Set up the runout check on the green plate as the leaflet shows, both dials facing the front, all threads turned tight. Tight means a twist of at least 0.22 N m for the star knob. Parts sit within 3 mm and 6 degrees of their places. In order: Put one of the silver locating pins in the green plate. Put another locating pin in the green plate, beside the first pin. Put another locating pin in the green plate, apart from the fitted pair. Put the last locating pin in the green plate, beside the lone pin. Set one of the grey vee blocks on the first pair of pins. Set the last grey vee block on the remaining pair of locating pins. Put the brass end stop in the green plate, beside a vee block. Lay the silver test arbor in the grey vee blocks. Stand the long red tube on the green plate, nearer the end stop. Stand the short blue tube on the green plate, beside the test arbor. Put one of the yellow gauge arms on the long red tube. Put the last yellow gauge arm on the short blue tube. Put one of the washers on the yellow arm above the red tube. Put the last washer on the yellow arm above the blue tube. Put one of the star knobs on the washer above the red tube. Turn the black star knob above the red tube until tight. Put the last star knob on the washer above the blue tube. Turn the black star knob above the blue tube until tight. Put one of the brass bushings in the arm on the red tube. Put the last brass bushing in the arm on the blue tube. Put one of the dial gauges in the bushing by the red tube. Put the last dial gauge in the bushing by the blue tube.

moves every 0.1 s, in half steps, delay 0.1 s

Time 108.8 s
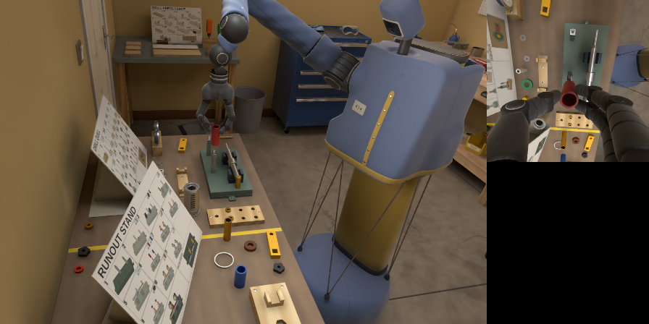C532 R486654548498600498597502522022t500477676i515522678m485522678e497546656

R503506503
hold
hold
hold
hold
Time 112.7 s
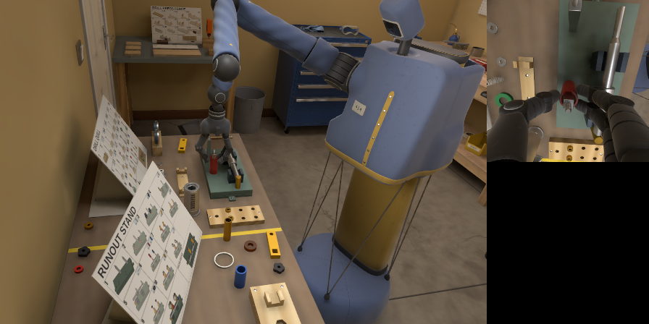C532 R486685548498600499598502522028t500474677i515524678m485524677e489560651

Rm500501500
R502490499t500499500i500501500m500501500
R502462499i500501500
R503428497t500496500i500504500m500504500
R507400492e523452507
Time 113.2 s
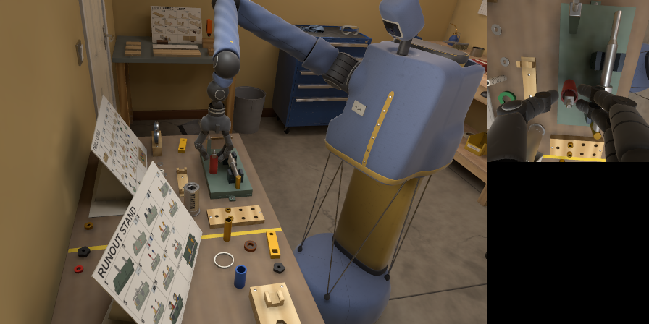C532 R486675548498600499598502522035t500470677i515528678m485528678e490557652

R508392478e527444492
R517428435e512458444
R525476390502502499500e495480391
R529508367e491494364
R529516364500502500500e495502366
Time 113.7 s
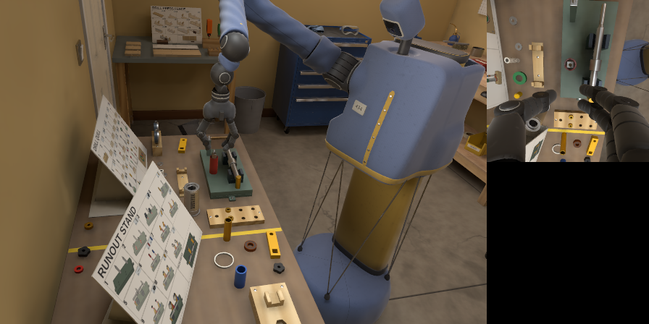C532 R491663527499600500598501521039t500468677i515530678m485529678e493547632

R531516372500504500500e500508372
R533514371498504501500e503512372
R531514370498504501500e508518373
R530516368e515520372
R530518368498504501500e521524376
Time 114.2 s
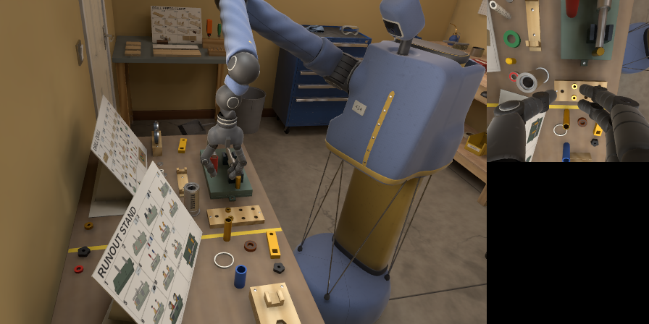C532 R498668492499600501598501518039t500468677i515530678m485530678e496549596

R530516368e526526376
R531516370498504501500e532530377
R531516370e540532378
R531516370497504500500e546536378
R530516368e553538378
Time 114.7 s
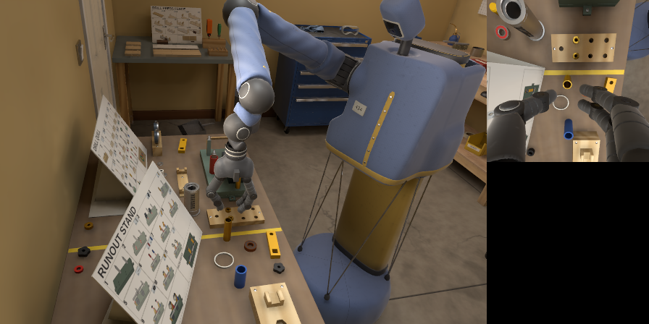C532 R506673457500600501599500515039t500468677i515530678m485530678e507556562

R530516371498502501500e562542379
R529518374497502503500e568546381
R526524389497502503500
R521528408497502503500
R512538439
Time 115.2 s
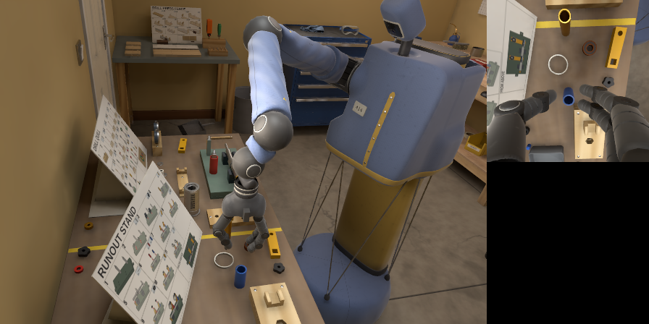C532 R513680426501600501599499513039t500468677i515530678m485530678e524567533

R506542467
R501528489
hold
hold
hold
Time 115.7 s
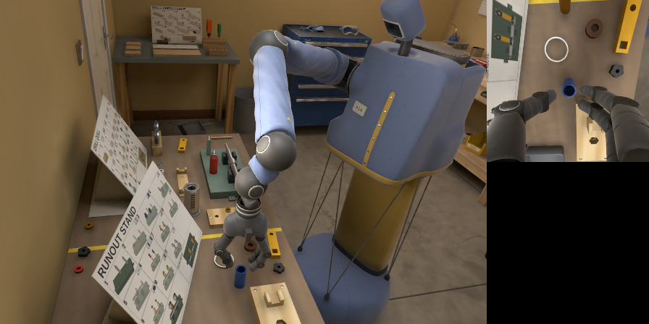C532 R514686421500600500599500513039t500468677i515530678m485530678e526572529

R503498500
hold
R501500502
hold
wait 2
R503506503
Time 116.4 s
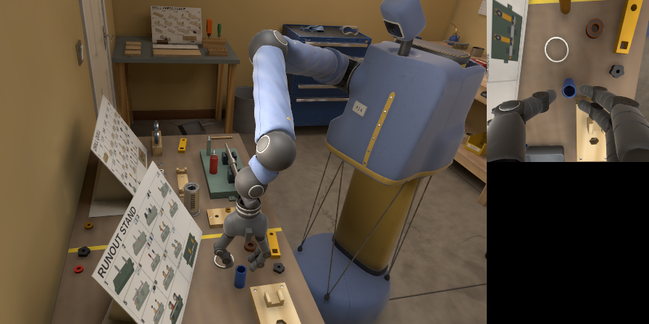C532 R514686421500600500599500513039t500468677i515530678m485530678e526572529

R503514503502500499500
R501522502
R502524499
R501526502
R501524502
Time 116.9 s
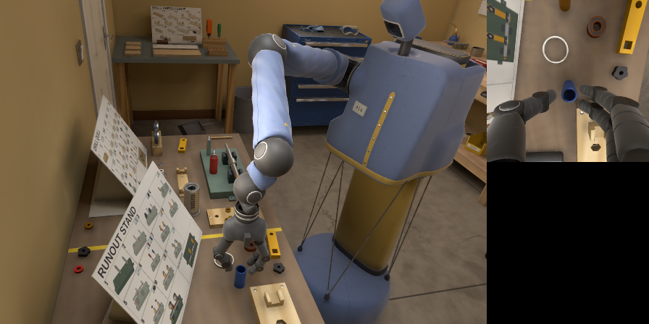C532 R514692422501600501599499512039t500468677i515530678m485530678e525576528

R503518500
R503510500
hold
hold
Rt500504500i500496500m500497500
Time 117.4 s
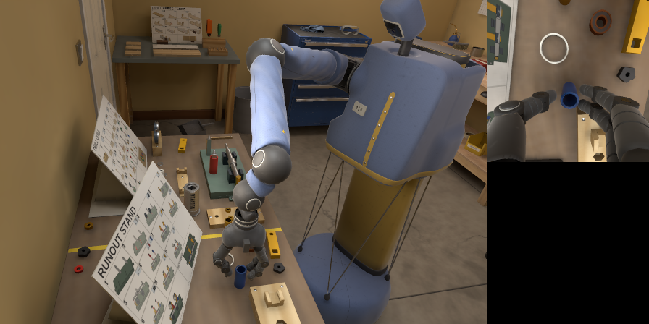C532 R513695422500600501599499513039t500468677i515530678m485530678e525578528

R503498500t500512500i500488500m500489500
Rt500512500
Rt500501500i500499500m500499500
Rt500502498i500500499m500499499
Rt500505497i500497498m500497498
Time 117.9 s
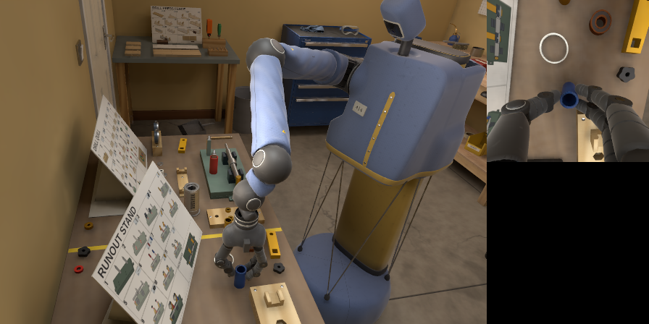C532 R514695422500600500599499513025t500476677i515523678m485524678e525578528

Rt500507497i500495498m500495498
hold
Ri500495499m500495499
hold
hold
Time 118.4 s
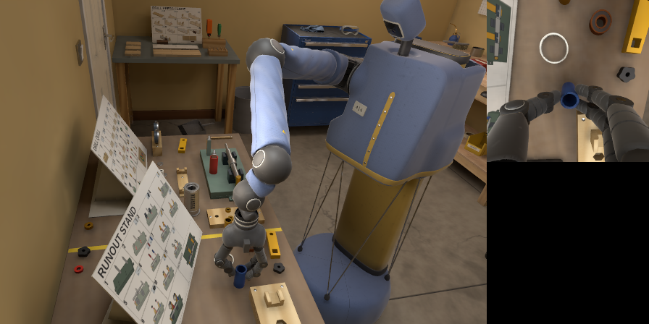C532 R514695422500600500599499513022t500478675i515522678m485523677e525578528

R501474502
R501448504
R497428525e498452520
R492422550501502502500
R485416581
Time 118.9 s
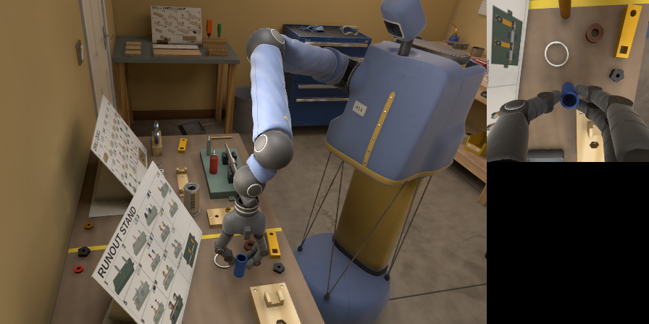C532 R512682427500600500599500512022t500478675i515521678m485523678e523567534

R480422603
R474428618
R475436622e447450612
R475448628503502497500e451456614
R474460631e453466617
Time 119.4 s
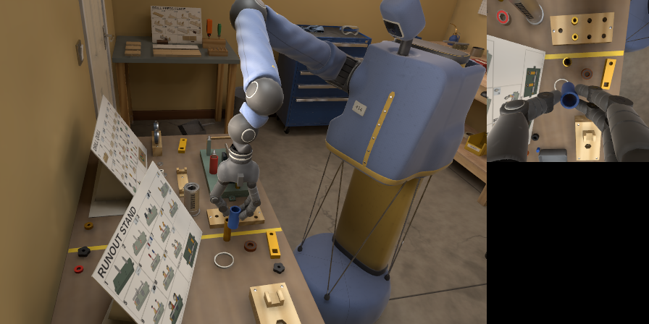C532 R506664458499600500599501511022t500478675i515521678m485523678e507551565

R474470634503502497500e454476622
R474474634e460482622
R472474635502502499500e467484624
R472476635e472488625
R475474635503502497500e478492626
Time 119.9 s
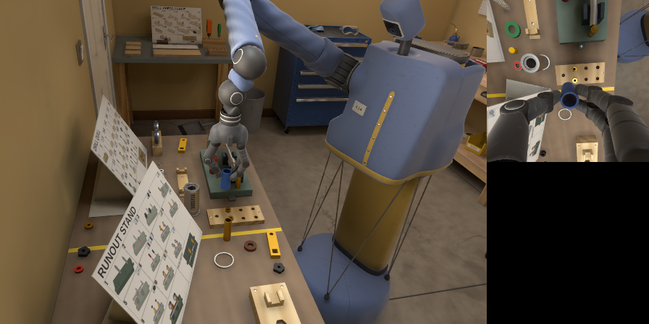C532 R498658494499600499600501510022t500478675i515521678m485523678e497545601

R475474635503502497500e483494626
R474476634e489496627
R472476635503502500500e496500629
R472476635503504500500e502506630
R474480637e506510629
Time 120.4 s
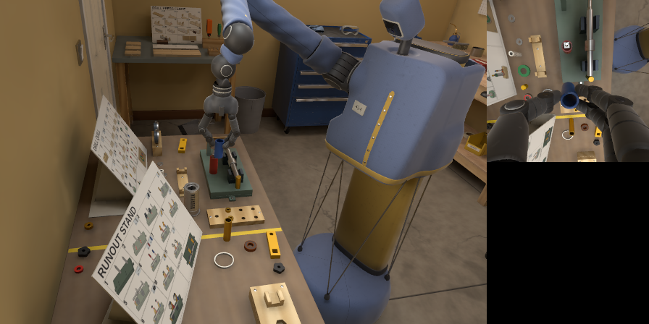C532 R489651534499600499600501507022t500478675i515521678m485523678e495544638

R474486637503502497500e509516626
R474494634e511526625
R473504632e514536622
R474512631503502500500e519536616
R478522613e528518596
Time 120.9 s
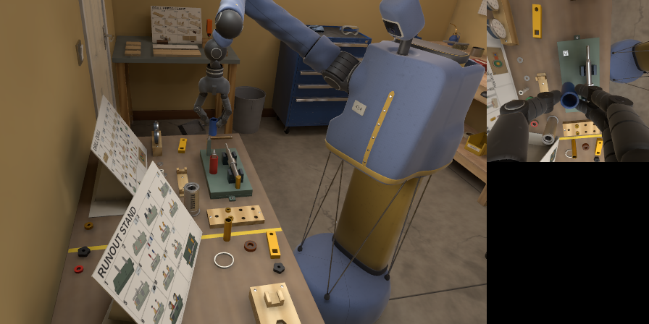C532 R481652570500600499600500506022t500478675i515521678m485523678e500550673

R484530592e523516574
R491538556e507524543
R496542527e495526519
R499528508
hold
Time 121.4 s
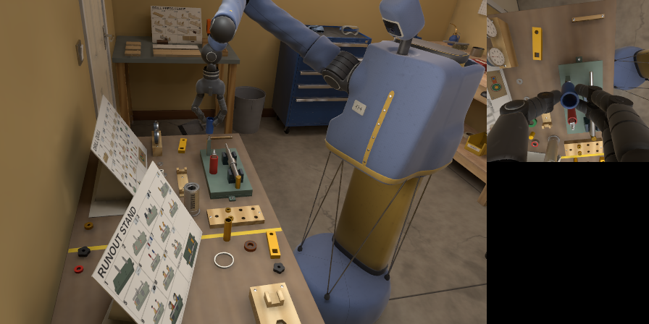C532 R479661580500600500600500506022t500478675i515521678m485523678e502555684

R504496502t500505499i500495498m500494498
hold
hold
hold
R503496497
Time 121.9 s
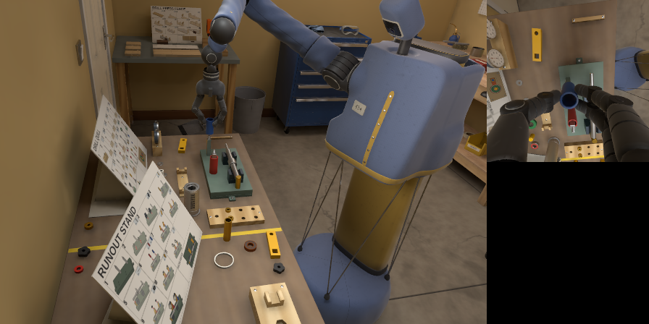C532 R479661581500600500600500506022t500477676i515521677m485522677e502555684

hold
R503496497
hold
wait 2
R503502500
R502512499498500501500
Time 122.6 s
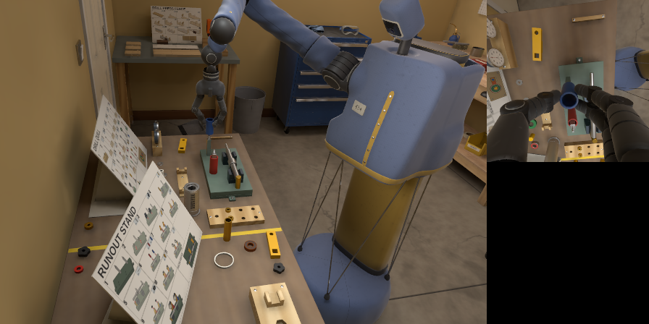C532 R479661580500600501600500506022t500477676i515521677m485522677e502555684

R502526499
R503534500
R503528500
R504518499
R504506499
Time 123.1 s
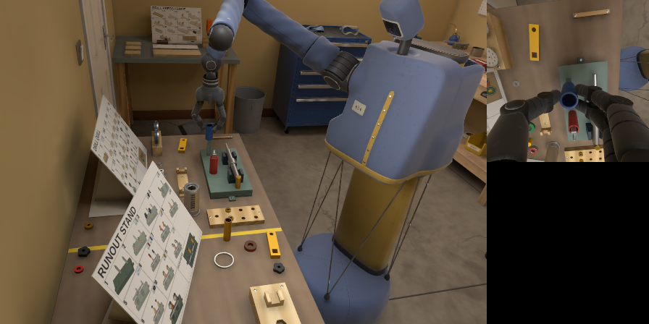C532 R478669580500600500600500506022t500477676i515521677m485522677e500559684

hold
hold
hold
R503514500
R504532499e493516501
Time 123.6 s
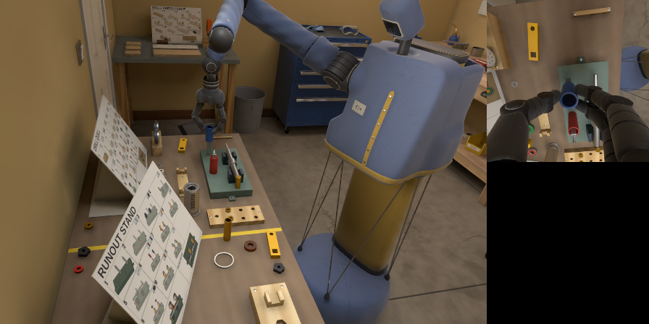C532 R479671580500600500600500506022t500477676i515521677m485522677e500560684

R504540499e490518498
R503538497e489520499
R502538499e490522500
R503540500e490524500
R504540499t500505499i500497500m500496499e490524500
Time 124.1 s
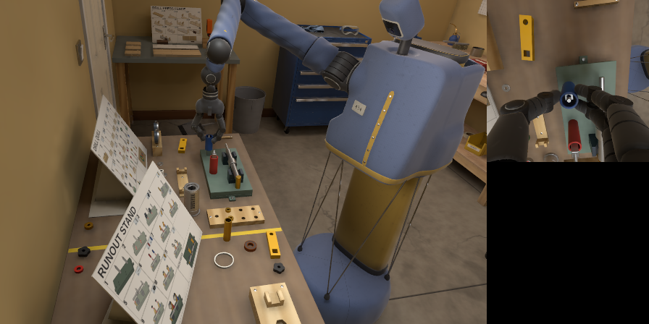C532 R479683580500600500600500506022t500477676i515521677m485522677e497564682

R504534499t500504499i500498500m500497499e490520500
R504520499e494514502
Rt500505499i500497499
Rm500496499
Rt500507498i500496499
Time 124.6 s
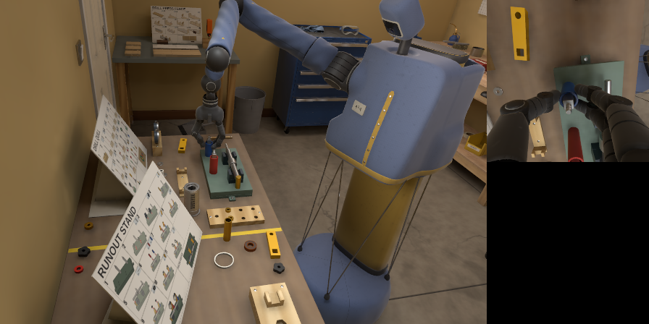C532 R479687580500600500600500506022t500476677i515521678m485522677e496566681

R502498499t500505498i500497499m500497499
Rt500502500i500499500m500499500
Rt500499500i500501500m500501500
Rt500497500i500502500m500502500
Rt500496500i500504500m500504500
hold
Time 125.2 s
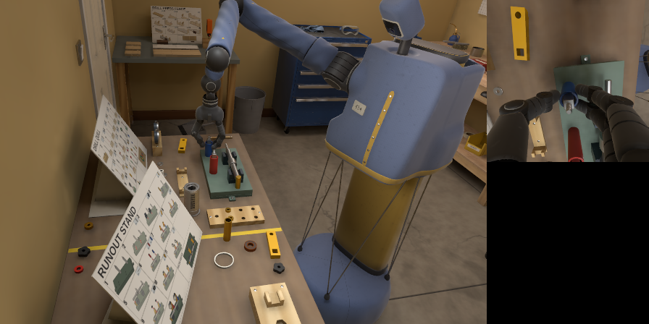C532 R479688580500600500600500506029t500473677i515524678m485525677e496566681

Rt500498500i500503500m500501500
Ri500502500m500501500
R503492500
R503466500m500501501
R504434499t500496500i500505501m500505501
R503410497i500505500e520468515
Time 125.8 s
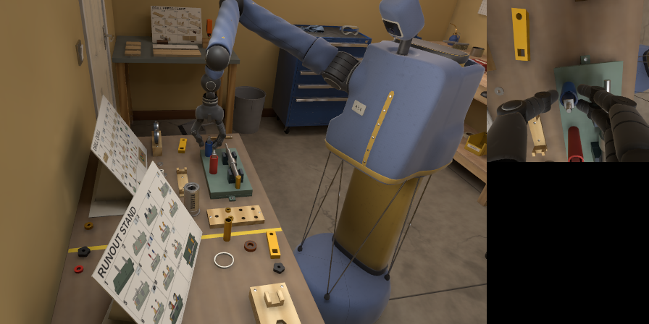C532 R479683580500600500600500505032t500472677i515526678m485527678e497564683

R497406503e522464511
R472420520e520478522
R448444537e517496527
R433476551502502499500e510510528
R430504554e503520523
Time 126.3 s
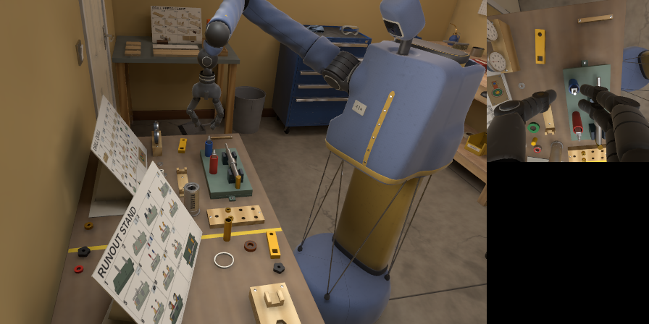C532 R471664586500600499600500506040t500468677i515531678m485531678e503559689

R437538546e494532518
R449566539e489540512
R455578534e486542508
R458580534501500502500e487542506
R463578530e487540503
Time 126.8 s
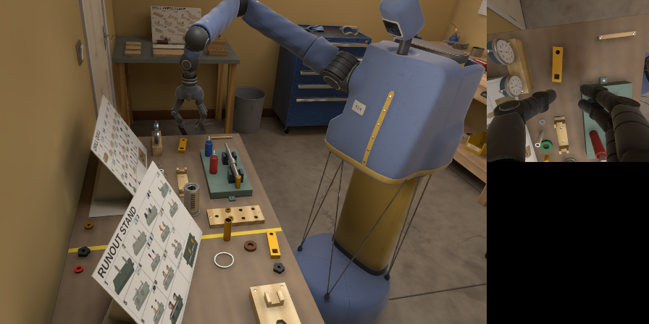C532 R454680598501600500600499505040t500468677i515531678m485531678e500568692

R469578525
R481568515e485548504
R493554508e486554508
R500530503
hold
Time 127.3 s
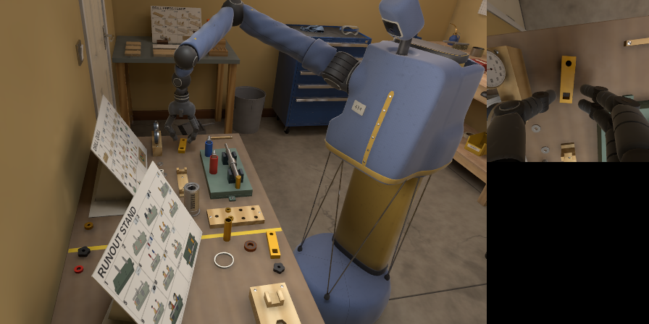C532 R448696602501600500600499505040t500468677i515531678m485531678e497578693

hold
hold
R502504499
R499514498
R500526497
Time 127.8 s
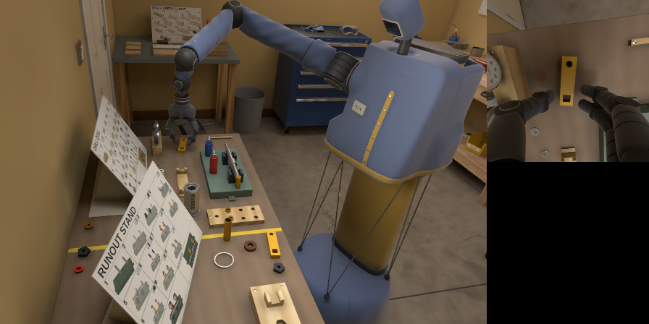C532 R448698602500600500600500505040t500468677i515531678m485531678e497579693

R502532499e492528499
R503524500e493534503
R503510500e495526504
Re498516504
R504498499
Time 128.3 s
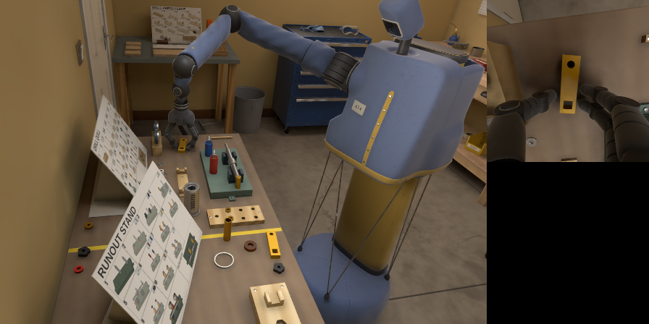C532 R448704602500600500600500505040t500468677i515531678m485531678e496584693

hold
Rt500505500i500496500m500495500
Rt500512500i500488500m500488500
hold
Rt500503499i500498500m500497499
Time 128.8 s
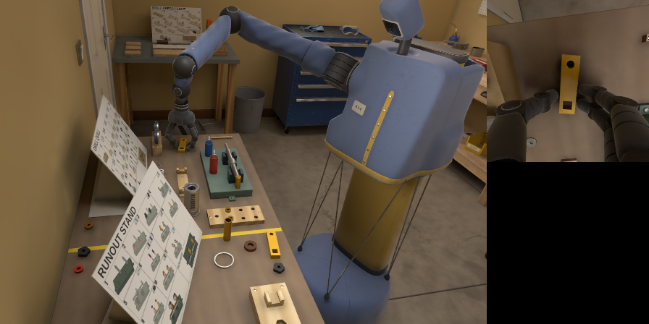C532 R448704602500600500600500505027t500475677i515525678m485524679e496585693

Rt500507497i500497498m500495497
Rt500513495i500492497m500491496
Rt500514494i500491496m500489496
Rt500515495i500489497m500488497
Rm500488496
